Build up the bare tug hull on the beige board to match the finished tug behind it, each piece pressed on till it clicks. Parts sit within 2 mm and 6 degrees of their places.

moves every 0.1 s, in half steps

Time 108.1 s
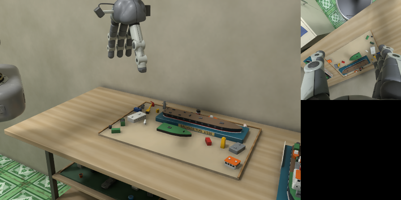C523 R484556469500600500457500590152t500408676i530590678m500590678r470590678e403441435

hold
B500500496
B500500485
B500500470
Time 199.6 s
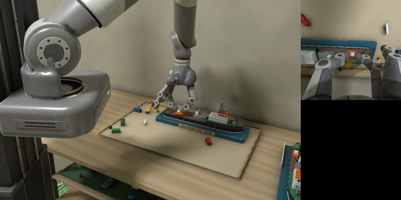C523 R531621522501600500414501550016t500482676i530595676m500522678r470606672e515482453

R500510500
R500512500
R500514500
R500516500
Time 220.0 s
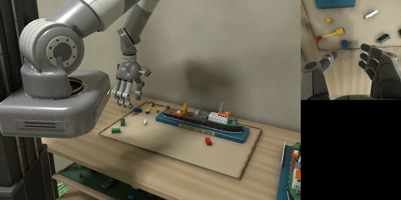C523 R479624547501600499441500419067t500447676i530535678m500537678r470536678e505490477

R498502499502500501500t500512500i500488500m500488500r500488500
Rt500512500i500488500m500488500r500488500
Rt500512500i500490500m500488500r500489500
R500500500t500512500i500495500m500494500r500495500
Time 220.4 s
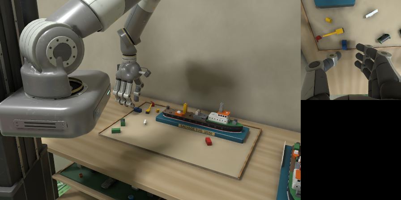C523 R478624547500600500441500419040t500460676i530522678m500523678r470523678e505491477

Rt500512500i500497500m500495500r500496500
Rt500512500
Rt500513500
Rt500502499i500498499m500498499r500498499
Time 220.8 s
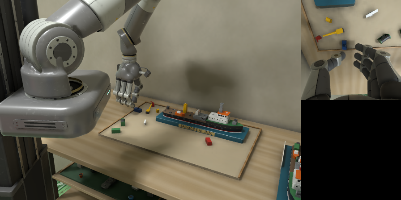C523 R478624547500600500441500419023t500473676i530521678m500520678r470520678e505491477

Rt500506498i500496499m500496499r500496499
Rt500502500i500499500m500499500r500499500
Rt500508498i500498499m500497499r500498499
R502500501500508500500t500512497i500496499m500495499r500496499
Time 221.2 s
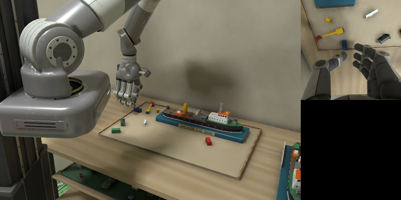C523 R478624547500600500441500419017t500478675i530518677m500518678r470518677e505491477

R503500502500522500500t500500501i500501500m500501500r500501500
R507500504500544500500t500498502i500503501m500503501r500503501
R511500509500568500500
R513500513500584500500t500498501i500502501
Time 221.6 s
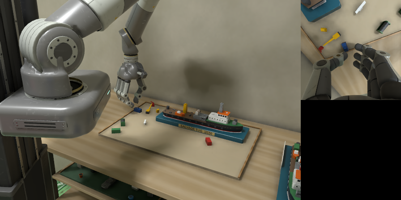C523 R480624548500600500418500443017t500479676i530519678m500519678r470519678e504490478

R514500512500592500500
R514500512502592501500
R514500512502588501500
R512498511500578500500e493500507
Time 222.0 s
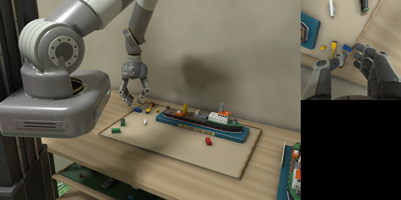C523 R483624552500600500401500517018t500478676i530520678m500519678r470520678e501489480

R509498508500564500500
R507500507500550500500
R506500506500538500500
R505500503500526500500
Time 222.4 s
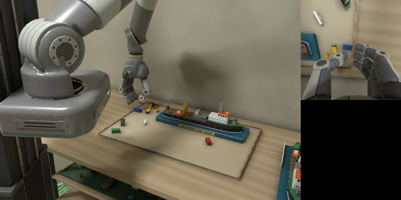C523 R485624553500600500414500551018t500478676i530520678m500519678r470520678e500489481

R502500501500516500500
R500500500500508500500
R500498500500504500500
hold
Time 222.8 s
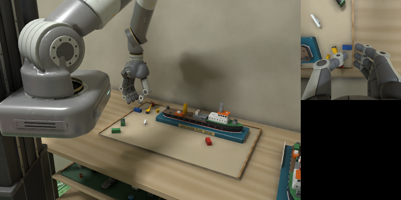C523 R485624553500600500417500556018t500478676i530520678m500519678r470520678e499489481

hold
hold
R502508487
R504516476
R505524479
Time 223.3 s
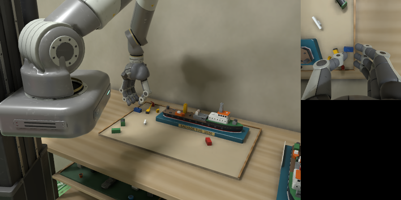C523 R485626551500600500417500556018t500478676i530520678m500520678r470520678e500489481

R502528489
R499522497
R500510500
hold
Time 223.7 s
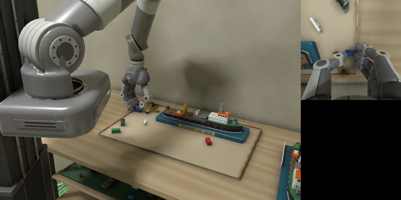C523 R486630550500600500417500556018t500478676i530520678m500520678r470520678e500491482

hold
Rt500504500i500496500m500496500r500496500
Rt500505500i500495500m500499500
Ri500495500r500495500
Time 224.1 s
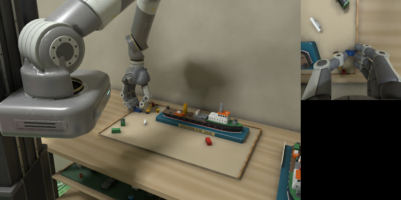C523 R486630550500600500417500556017t500479676i530518678m500519679r470518678e500491482

Rt500505500i500495500r500495500
R498504499t500506499i500495500r500496500
Ri500495500r500495500
R497506501502500501500t500507499i500495500r500495500
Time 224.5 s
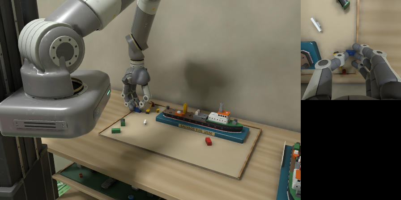C523 R486630549500600500417500556015t500482676i530512678m500520679r470513678e500490482

Ri500495500r500495500
Rt500505500r500495500
R498506499500500500500t500502499i500499499m500497499r500499499
Rt500508496i500497498m500494498r500497498
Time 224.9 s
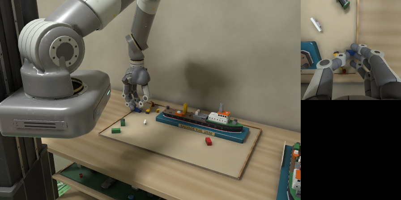C523 R486630549501600500417500556011t500485676i530507678m500520678r470507678e500490481

Rt500514493i500494497m500491497r500495497
Rt500516492i500493497m500490497r500494497
R504502498
R509498497r500498499
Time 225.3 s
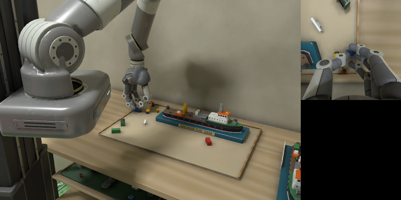C523 R486630549500600500417500556011t500487675i530501675m500521679r470502675e501490481

R511502495
R509504497
hold
R506504499498500499500
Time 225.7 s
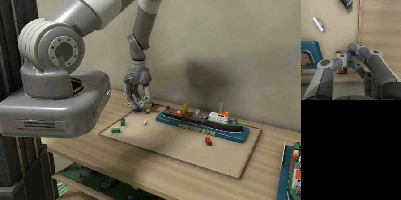C523 R487629549500600501417499556011t500491673i530501675m500525680r470502674e501490480

hold
hold
R500500500500500500500
hold
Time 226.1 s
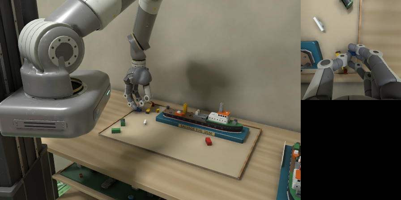C523 R488629549499600500417499556011t500491673i530501675m500525680r470502674e502490480

hold
hold
Rt500509496
Rt500506498i500503501m500486496r500503501
Rt500497501i500511503m500490497r500510503
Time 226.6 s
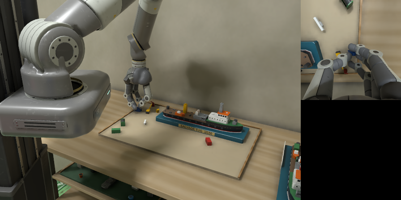C523 R488629549500600500417500556011t500491673i530501675m500525680r470502674e502490480

Rt500489502i500517503m500493498r500516503
Rt500488502i500516503m500495498r500515503
Rt500489502m500496499
Rt500494501m500499500r500504501
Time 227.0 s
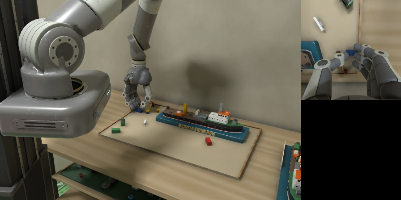C523 R488629549500600500417500556014t500482675i530516678m500519678r470517678e501490480

Rt500498500
hold
R503502499t500501500m500501500
R504504498
R504502498
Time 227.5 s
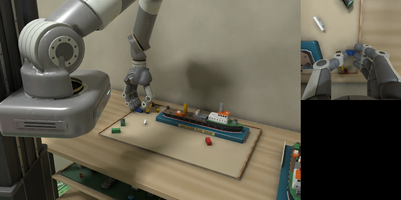C523 R488630549500600500417500556017t500479676i530519678m500519678r470519678e502490480

R501498498
R501488498
R500476500m500499500
R500474500
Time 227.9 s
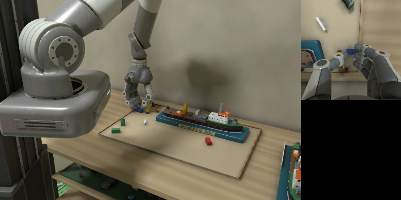C523 R488627549500600500417500556017t500479676i530519678m500520678r470519678e501489479

R498482499
R498492499
hold
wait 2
Rt500493503i500511503m500507503r500511503
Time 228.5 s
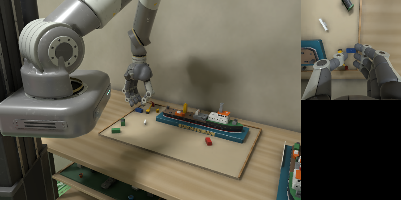C523 R488625548500600500417500556017t500479676i530519678m500519678r470519678e501487478

Rt500475507i500541506m500528506r500534507
Rt500449506i500574497m500550505r500579495
Rt500438499i500584484m500557499r500588481
Rt500448494i500563478m500548494r500570475
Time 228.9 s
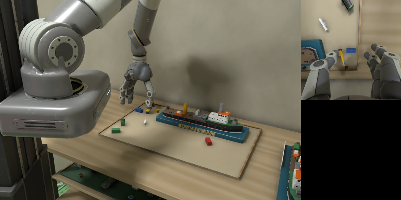C523 R488625548500600500417500556100t500439684i530584680m500562685r470586680e501487478

hold
Rt500485495i500514490r500515488
Ri500509493r500507494
Rt500499498i500512490m500499499
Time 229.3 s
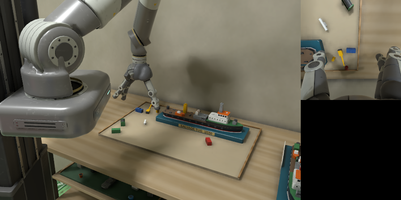C523 R488625548500600500417500556152t500409677i530616665m500590679r470622659e501487478

R500498500500508500500t500509499m500490500
R500498500500516500500t500510499m500489499
R500500500500530500500t500511499m500489499
R500500500500544500500t500509499m500490499
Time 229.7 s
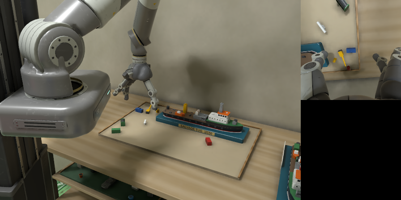C523 R488625548500600500422500563139t500417676i530622659m500580678r470625657e500486478

R500500500500556500500t500508500m500488500
R501500498500564500500t500507500m500487500
R501502498500568500500t500506500m500487500
R501502498500570500500t500507500m500487500
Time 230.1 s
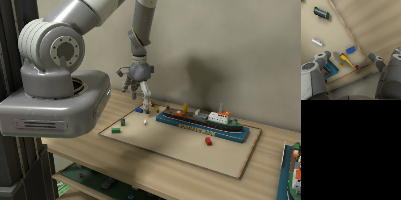C523 R488625548500600500465500594113t500427676i530622659m500564678r470625657e496484480

R501500498500570500500t500507499m500487500
R501500498500568500500t500508500m500487501
R499502497500562500500t500509500m500488501
R500504500500554500500t500509500m500488500
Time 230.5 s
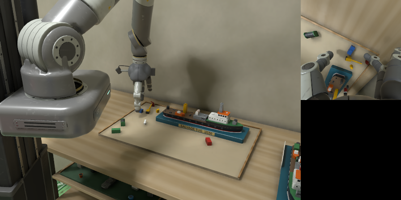C523 R489625548500600500517500599091t500435676i530622659m500549678r470625657e492482482

R500504500500546500500t500510500m500488500
R501502498500538500500t500510500m500488500
R501502498501530498500t500510500m500488500e497498501
R498502499503522499500t500510500m500487500
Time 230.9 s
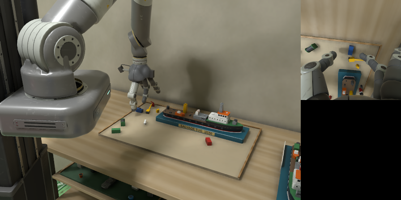C523 R489626548500600500546500589066t500446676i530622659m500535678r470625657e490482483

R500504500502516501500t500511500m500487500
R500502500500512500500t500512500m500494500
R498502499500510500500t500512500m500495500
R500502500500506500500t500512500
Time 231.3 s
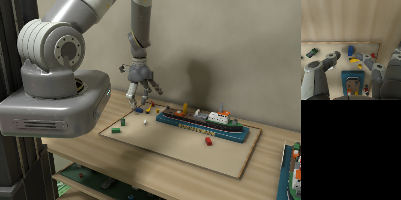C523 R489627548500600501556499583044t500458676i530622659m500525678r470625657e489482484

R501502498t500512500
R501502498t500513500
Rt500502499m500498499
R500500500t500505498i500501499m500490497r500498502
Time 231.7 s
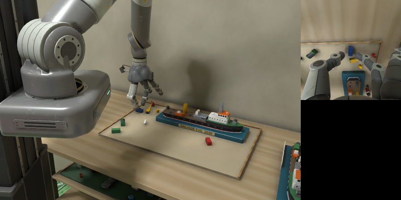C523 R489627548500600500556500583029t500470676i530622659m500523678r470625657e489482484

Rt500505500i500502498m500500499r500499500
Rt500507499i500501499m500493498r500499501
Rt500512497i500498501m500487495r500496504
R497502501t500502500i500503497m500504501r500503497
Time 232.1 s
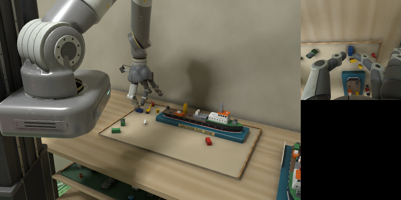C523 R489627548500600500556500583016t500476675i530621661m500515676r470622660e489482484

R496504502t500500501i500505496r500503497
R496510502i500507494
R497518501i500505496
R498520499499500502500
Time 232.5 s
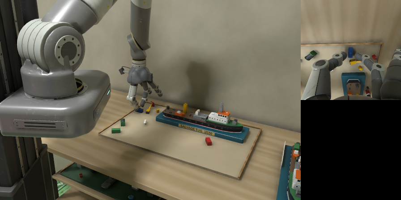C523 R488630548500600500556500583023t500476676i530624657m500522678r470624657e489484486

R498516499
R500510500
R500506500
hold
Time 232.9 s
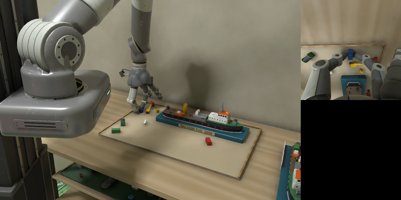C523 R488632548500600500556500583023t500476676i530624657m500522678r470625657e490486487

hold
hold
Rt500505500m500496500
hold
hold
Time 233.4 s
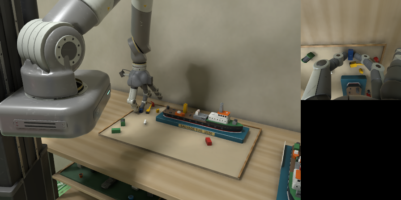C523 R488632548500600500556500583017t500479676i530624657m500519678r470625657e490486487

Rt500505500m500496500
Rt500505500m500496500
Rm500496500
Rt500502499m500497499
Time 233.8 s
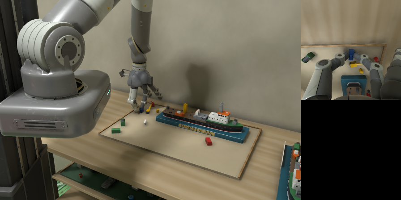C523 R488632548500600500556500583012t500482676i530624657m500517678r470625657e490486487

Rt500509496i500497503m500485494r500495504
Rt500516492i500493506m500474487r500493506
Rt500519491i500493506m500470485r500493506
R500492500t500519491i500492506m500470485r500492506
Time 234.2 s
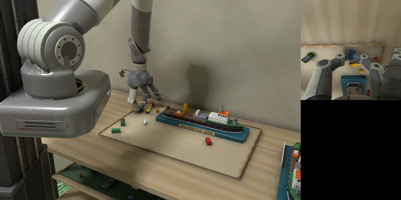C523 R488632548500600500556500583009t500484675i530619662m500516677r470619662e490486487

R500474500i500492506r500492506
R511450495i500492506r500492506
R535426487i500492505r500492505
R564418476500498500500i500492505r500492505
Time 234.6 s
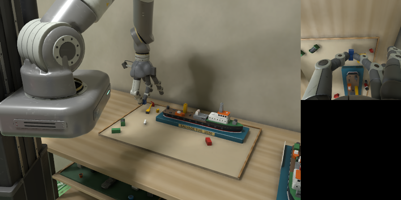C523 R493620547500600500556500583008t500484675i530609669m500516677r470608669e490479481

R588432465499494502500i500494504r500492505
R604456459497494501500i500493504r500492505
R612476459499494502500r500492504
R603492461500494500500i500497501r500495502
